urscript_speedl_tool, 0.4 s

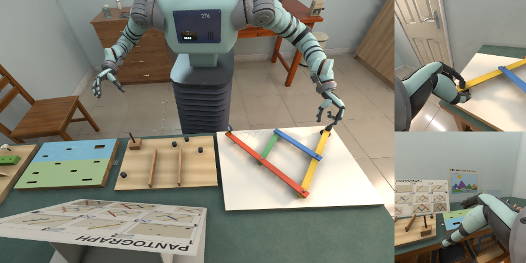R -378 422 600, 45 56 -69, -61 -37 -70, 81, tips 13 -10 103, 18 89 104, 3 90 105. L 447 515 469, -40 76 -51, -76 3 64, 17, tips 12 -19 104, 16 -62 106, 5 -36 63. Base. Camera 1380, -5 75 66, 100 7 0

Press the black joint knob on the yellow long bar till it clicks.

speedl(in_tool([0.002, 0.001, 0.003, 0.00, 0.00, 0.00]), a=5) # right
rq_move(0) # right
set_thumb([0.000, 0.000, 0.000]) # right
set_index([0.000, 0.000, 0.000]) # right
set_middle([0.000, 0.000, 0.000]) # right
speedl(in_tool([0.039, -0.001, -0.038, 0.00, 0.00, 0.00]), a=5) # left
rq_move(209) # left
set_thumb([0.000, 0.000, 0.000]) # left
set_index([-0.003, 0.005, -0.002]) # left
set_middle([0.000, 0.000, 0.000]) # left
set_base([0.000, 0.000, 0.000])
